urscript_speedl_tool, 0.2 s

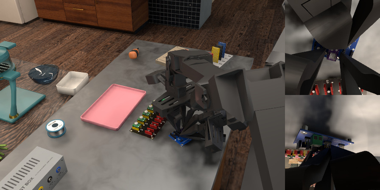R 85 530 557, -75 62 24, -13 22 -97, 0. L 80 522 582, 5 100 -4, -78 1 -62, 22. Camera 550, -3 58 81, 100 5 0

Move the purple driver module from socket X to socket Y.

speedl(in_tool([0.000, 0.000, 0.000, 0.00, 0.00, -0.01]), a=5) # right
rq_move(255) # right
speedl(in_tool([-0.005, 0.000, -0.021, 0.00, 0.01, 0.00]), a=5) # left
rq_move(167) # left
